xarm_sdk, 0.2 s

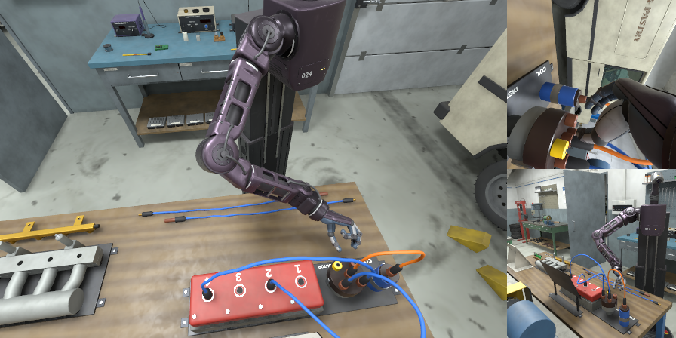R 520 -158 159, 80 -23 -55, 36 92 14, 30, tips 13 18 105, 20 61 105, 5 60 105, -8 34 55, -18 33 50. Base. Camera 588 -510 803, -54 34 -77, 53 85 -1
arm.set_servo_cartesian([520.1, -158.2, 158.5, 166.0, 55.4, 147.3])
arm.set_gripper_position(314)
arm.move_thumb(13.0, 18.1, 104.6)
arm.move_index(19.9, 60.6, 105.3)
arm.move_middle(5.5, 60.5, 105.0)
arm.move_ring(-8.1, 33.7, 55.3)
arm.move_little(-17.7, 32.6, 49.9)
base.move(0.0, 0.0, 0.0)

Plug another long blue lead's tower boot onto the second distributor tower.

arm.set_servo_cartesian([504.5, -140.0, 157.9, 160.5, 47.0, 139.5])
arm.set_gripper_position(313)
arm.move_thumb(12.9, 18.3, 104.5)
arm.move_index(20.0, 60.4, 105.3)
arm.move_middle(5.6, 60.7, 105.1)
arm.move_ring(-8.1, 33.6, 55.3)
arm.move_little(-17.4, 32.7, 49.9)
